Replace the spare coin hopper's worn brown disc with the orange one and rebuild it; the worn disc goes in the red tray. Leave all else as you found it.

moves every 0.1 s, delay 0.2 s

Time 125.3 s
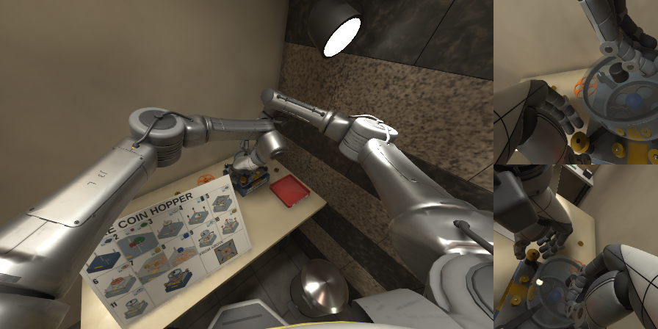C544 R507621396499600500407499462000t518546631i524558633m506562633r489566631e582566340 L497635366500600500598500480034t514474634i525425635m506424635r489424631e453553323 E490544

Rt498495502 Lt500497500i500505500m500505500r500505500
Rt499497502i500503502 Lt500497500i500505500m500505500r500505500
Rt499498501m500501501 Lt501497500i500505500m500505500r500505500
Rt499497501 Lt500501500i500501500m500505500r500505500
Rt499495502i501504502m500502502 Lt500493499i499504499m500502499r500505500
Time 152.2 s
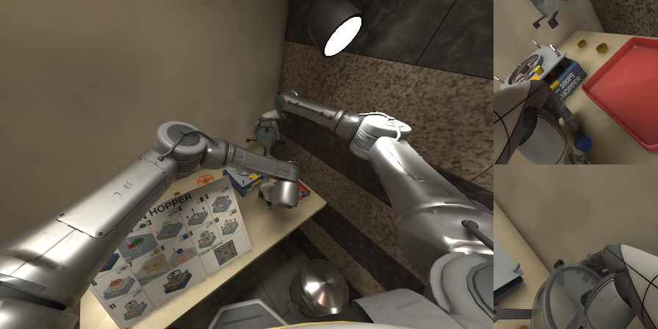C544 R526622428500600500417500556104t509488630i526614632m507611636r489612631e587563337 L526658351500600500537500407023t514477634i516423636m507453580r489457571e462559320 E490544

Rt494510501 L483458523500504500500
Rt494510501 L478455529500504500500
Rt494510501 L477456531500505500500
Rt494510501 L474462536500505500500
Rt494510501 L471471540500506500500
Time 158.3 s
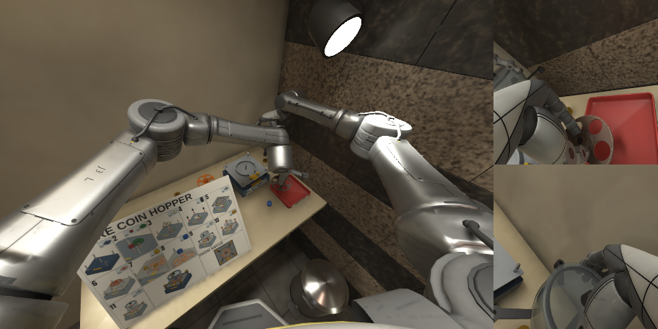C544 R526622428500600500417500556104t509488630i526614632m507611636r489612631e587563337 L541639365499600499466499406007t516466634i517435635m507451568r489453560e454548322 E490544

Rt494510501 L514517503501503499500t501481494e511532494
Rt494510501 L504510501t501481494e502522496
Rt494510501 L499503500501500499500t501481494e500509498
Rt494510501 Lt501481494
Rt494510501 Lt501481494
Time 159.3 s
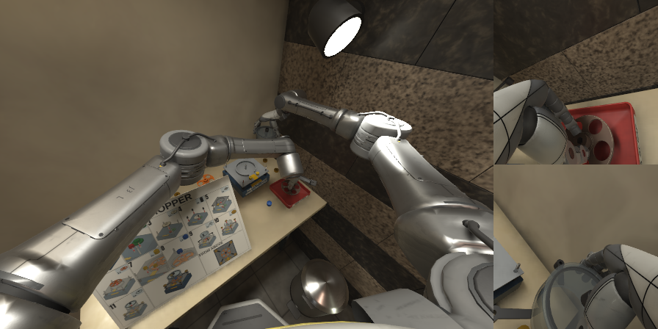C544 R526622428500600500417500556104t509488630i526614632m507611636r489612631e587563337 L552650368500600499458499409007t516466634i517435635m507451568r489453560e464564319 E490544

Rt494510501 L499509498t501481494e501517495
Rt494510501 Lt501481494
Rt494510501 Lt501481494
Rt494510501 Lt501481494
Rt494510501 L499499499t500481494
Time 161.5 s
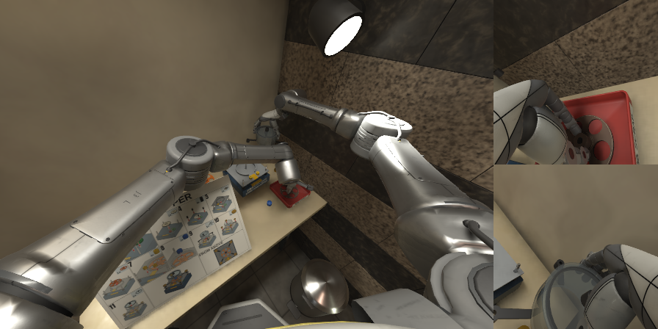C544 R526621428500600500417500556104t509488630i526614632m507611636r489612631e587562337 L552656369500600500458499409010t516468634i517433635m507451568r489453560e467567318 E490544

Rt494510501 Lt498510500i499490500m500501504
Rt494510501 Lt499507500m500502508r500501506
Rt494510501 Lm500501508r500501506
Rt494510501 Lm499500507r500501505
Rt494510501 Li500499500r500501504
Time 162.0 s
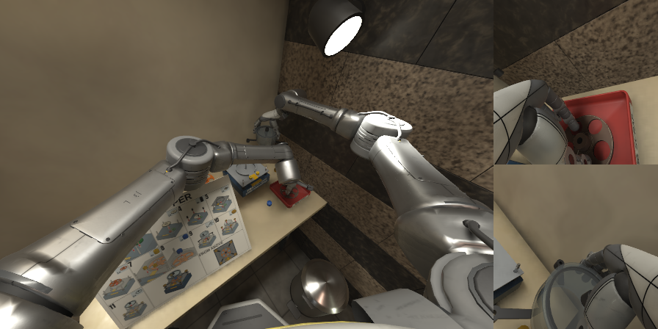C544 R526621428500600500417500556104t509488630i526614632m507611636r489612631e587562337 L552656369500600500458499409024t514477634i516422635m507453573r489455565e467567318 E490544

Rt494510501 Le499507498
Rt494510501 Lm500500501
Rt494510501 Le498510498
Rt494510501 L498493498e493509499
Rt494510501 L495482498e490501503
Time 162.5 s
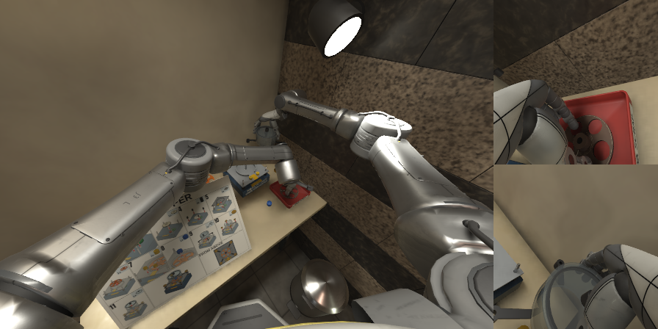C544 R526622428500600500417500556104t509488630i526614632m507611636r489612631e587563337 L552657369500600499458499409025t514478634i516420635m506453579r489456571e466569317 E490544

Rt494510501 L485471499
Rt494510501 L469467497500499500500
Rt494510501 L455465496500498500500
Rt494510501 L448466495500497500500
Rt494510501 L447466495
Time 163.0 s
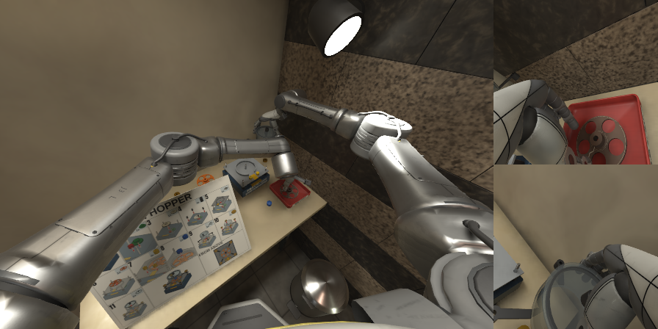C544 R526622428500600500417500556104t509488630i526614632m507611636r489612631e587563337 L545647368500600500459500409025t514478634i516420635m507453580r489456571e456564320 E490544

Rt494510501 L447466495499498500500
Rt494510501 L447467496e448479496
Rt494510501 L446469497499498501500
Rt494510501 L444475500499497501500
Rt494510501 L441485503499497500500
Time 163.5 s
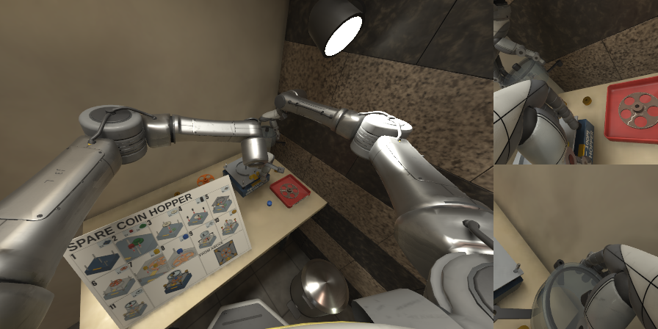C544 R526621428500600500417500556104t509488630i526614632m507611636r489612631e587562337 L519629366501600501462501408025t514478634i516420635m507453580r489456571e428549322 E490544

Rt494510501 L441498508499497500500
Rt494510501 L442511513
Rt494510501 L444519516499498501500
Rt494510501 L447524517499497501500
Rt494510501 L449526517500497500500
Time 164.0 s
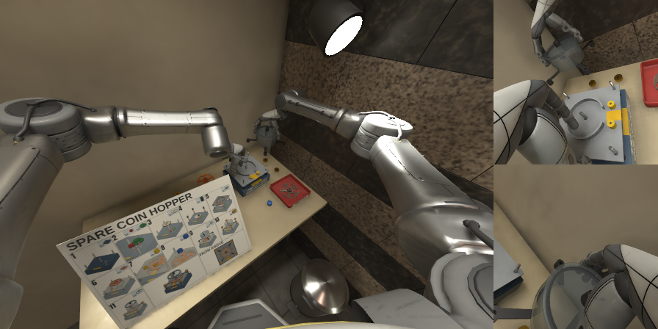C544 R526621428500600500417500556104t509488630i526614632m507611636r489612631e588562337 L489624370500600500466500406025t514478634i516420635m507453580r489456571e404544315 E490544

Rt494510501 L448527518
Rt494510501 L448526517500498500500e482514489
Rt494510501 L451525517500498500500e488512492
Rt494510501 L459523514501498500500
Rt494510501 L472522509
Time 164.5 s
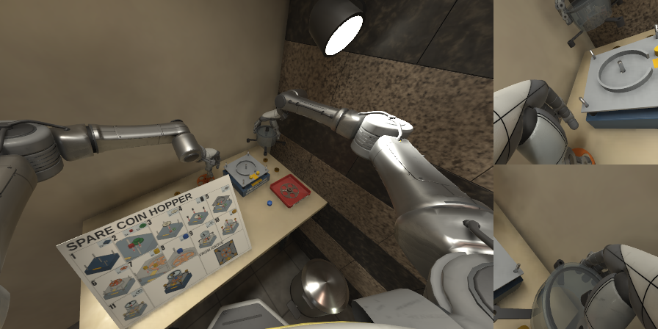C544 R526621428500600500417500556104t509488630i526614632m507611636r489612631e588562337 L462638380500600499470499405025t514478634i516420635m507453580r489456571e391552307 E490544

Rt494510501 L486516504
Rt494510501 L496508500
Rt494510501
Rt494510501 L500498498
Rt494510501
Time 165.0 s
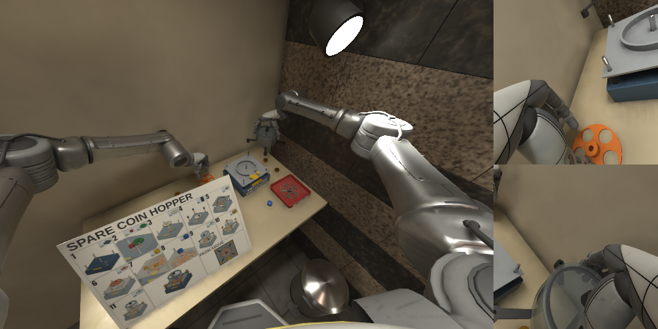C544 R526621428500600500417500556104t509488630i526614632m507611636r489612631e588562337 L449648384500600500472500404025t514478634i516420635m507453580r489456571e388557305 E490544

Rt494510501 L500503499t500497500i500502500
Rt494510501 L500513499t500498500i500501500
Rt494510501 L500519499t501492499i501507499m500500499r500500499
Rt494510501 L500519499t500498500i500502500m500500501r500500501
Rt494510501 L500514499t500498500r500501500
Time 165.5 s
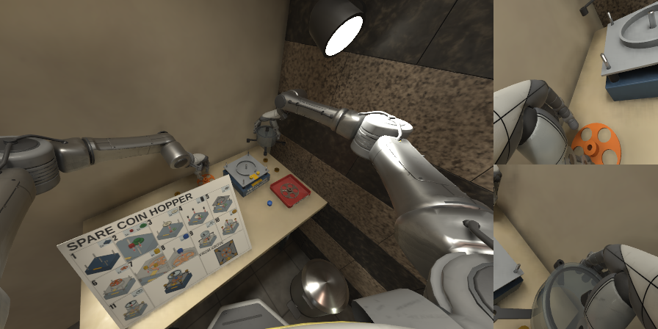C544 R526621428500600500417500556104t509488630i526614632m507611636r489612631e588562337 L449650385500600500472500404023t514476634i516421635m507453580r489456571e388559305 E490544

Rt494510501 L500507498t500492499i500507499m500500499r500500499
Rt494510501 Lt500501500i500501500m500499500r500501500
Rt494510501 Lt500495499i501506499m500499499r500500499
Rt494510501 Lt499505501i499497501m500500501r500500501
Rt494510501 Lt500499501i499501501m500500501
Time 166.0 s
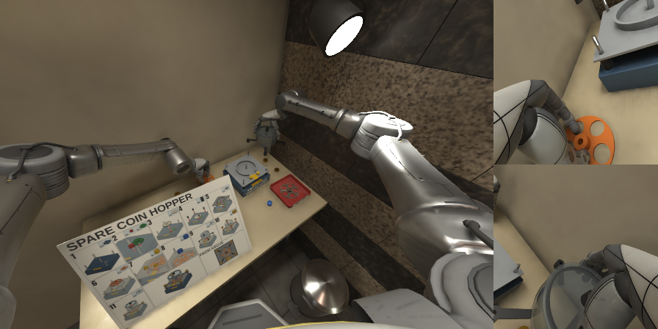C544 R526621428500600500417500556104t509488630i526614632m507611636r489612631e588562337 L449657385500600500472500404013t515469633i517428634m507453579r489457570e389563305 E490544

Rt494510501 Lt500498501i499502501
Rt494510501 Lt501495500i500505500
Rt494510501 Lt501495500i501506500
Rt494510501 Lt501495500i501506500
Rt494510501 Li501505500
Rt494510501 Lt500498499i500503499
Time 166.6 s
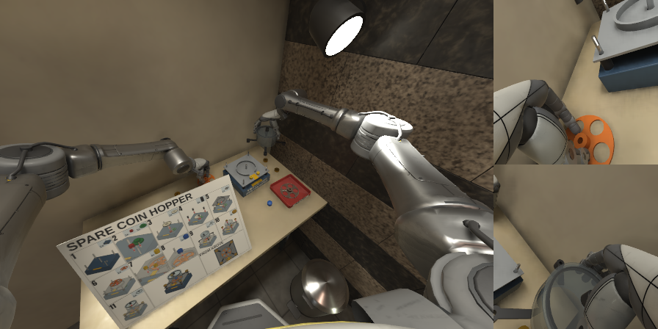C544 R526621428500600500417500556104t509488630i526614632m507611636r489612631e588562337 L449657385500600500472500404010t516468634i516430636m507453580r489457571e389563305 E490544

Rt494510501 Lt501491497i501510497m500500498r500500498
Rt494510501 Lt501483494i502517494m500500496r500500497
Rt494510501 Lt502480493i503519493r500500497
Rt494510501 Lt502480494i503519493m500500497r500500497
Rt494510501 Lt501481494m500500497r500500497
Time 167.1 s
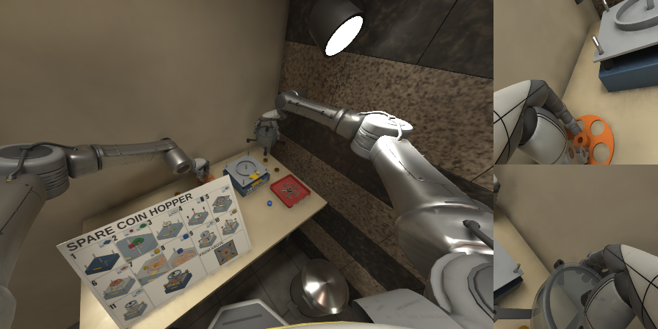C544 R526621428500600500417500556104t509488630i526614632m507611636r489612631e588562337 L449657385500600500472500404006t516465634i517434635m507453578r489457570e389563305 E490544

Rt494510501 Lt502481494m500500497r500500497
Rt494510501 Lt501481493m500500497r500500497
Rt494510501 Lt501481493m500500497r500499497
Rt494510501 L500494498t501481493m500500497r500499497
Rt494510501 L501484498t501481494m500500497r500499497
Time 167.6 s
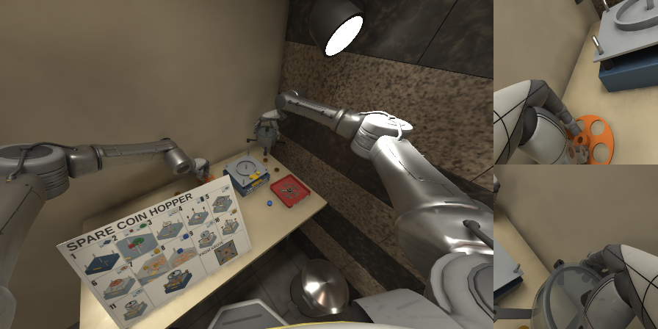C544 R526621428500600500417500556104t509488630i526614632m507611636r489612631e588562337 L449657385500600500472500404006t516465634i517434635m507453574r489457565e389563305 E490544

Rt494510501 L504472499500498500500t501481494m500500497r500499498
Rt494510501 L510462499500496500500t501481494m500499497
Rt494510501 L518455499500494500500t501481493r500498499
Rt494510501 L525450500500492500500t501481493
Rt494510501 L533453501499490500500t501481493
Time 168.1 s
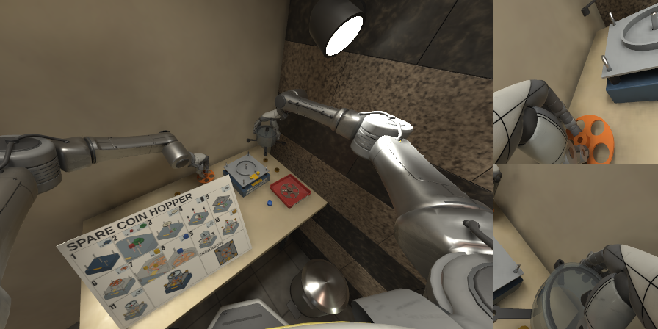C544 R526621428500600500417500556104t509488630i526614632m507611636r489612631e588562337 L451647385500600500474500403006t516465634i517434635m507452569r489455561e389556305 E490544

Rt494510501 L544462501499489500500t501481494
Rt494510501 L554476502500488501500t501481494
Rt494510501 L559489502500488501500t501481494
Rt494510501 L559498502500487500500t501481494
Rt494510501 L557505502500486500500t501481494
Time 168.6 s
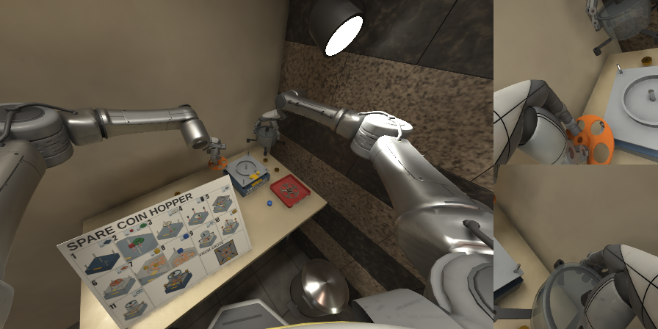C544 R526621428500600500417500556104t509488630i526614632m507611636r489612631e588562337 L473626386500600500495500400006t516465634i517434635m507452568r489453560e407544316 E490544

Rt494510501 L549509502501487500500t501481493
Rt494510501 L537510500501489500500t501481493
Rt494510501 L522508499501492500500t501481493
Rt494510501 L509504499t501481494
Rt494510501 Lt501481494
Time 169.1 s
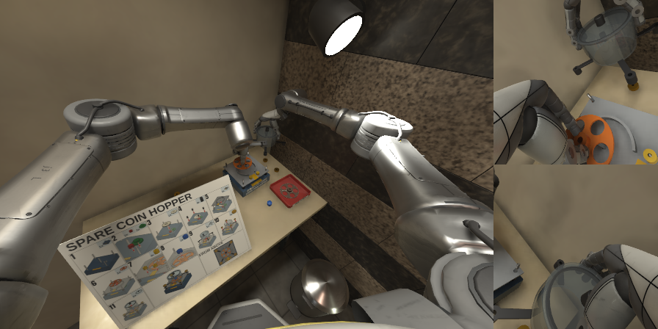C544 R526621428500600500417500556104t509488630i526614632m507611636r489612631e587562337 L498630388500600499517499401006t516465634i517434635m507452568r489453560e431548322 E490544

Rt494510501 Lt501481494
Rt494510501 Lt501481494
Rt494510501 L499500498t501481494
Rt494510501 L499502498t501481493
Rt494510501 L499503499t500481493
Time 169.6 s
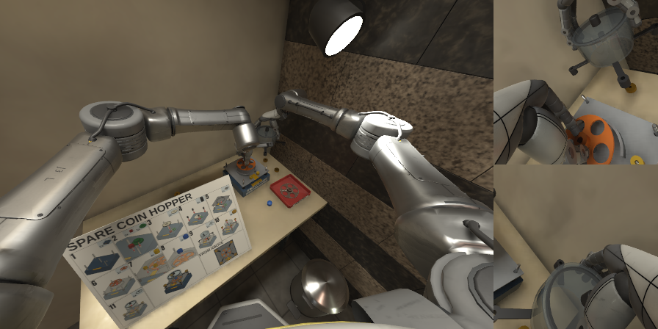C544 R526621428500600500417500556104t509488630i526614632m507611636r489612631e588562337 L500630388500600500519500402006t516465634i517434635m507452568r489453560e433549322 E490544

Rt494510501 L499502499t500481493
Rt494510501 L499501498t500481494
Rt494510501 L499501498t500481494i503519493
Rt494510501 L499501498t500481494
Rt494510501 Lt500481494
